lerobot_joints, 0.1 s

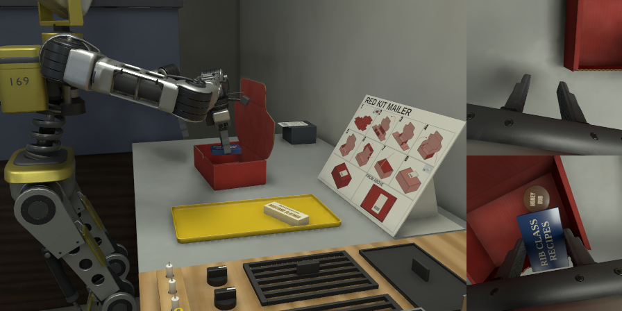R joints 71 22 -79 93 63 -92 78, 478 -64 115, 17 -3 -99, -17 -99 0, 57. L joints 50 48 -59 123 57 -94 51, 401 176 114, 23 -4 -97, -21 -98 -1, 42. Torso joints 419. Base. Camera 106 -1294 465, 29 91 -28, 95 -31 -1
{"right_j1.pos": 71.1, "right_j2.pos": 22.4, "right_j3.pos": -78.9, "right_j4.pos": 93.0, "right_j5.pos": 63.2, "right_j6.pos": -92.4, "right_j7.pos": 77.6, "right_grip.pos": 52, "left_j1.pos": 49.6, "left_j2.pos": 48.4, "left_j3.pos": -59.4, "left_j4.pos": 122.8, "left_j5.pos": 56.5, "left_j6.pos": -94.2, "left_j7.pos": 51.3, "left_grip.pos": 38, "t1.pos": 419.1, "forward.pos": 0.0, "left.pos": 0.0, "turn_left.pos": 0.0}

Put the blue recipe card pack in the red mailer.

{"right_j1.pos": 72.8, "right_j2.pos": 11.4, "right_j3.pos": -80.1, "right_j4.pos": 81.9, "right_j5.pos": 62.7, "right_j6.pos": -90.6, "right_j7.pos": 72.7, "right_grip.pos": 48, "left_j1.pos": 49.5, "left_j2.pos": 48.4, "left_j3.pos": -59.4, "left_j4.pos": 122.8, "left_j5.pos": 56.5, "left_j6.pos": -94.1, "left_j7.pos": 51.3, "left_grip.pos": 38, "t1.pos": 419.5, "forward.pos": 0.0, "left.pos": 0.0, "turn_left.pos": 0.0}
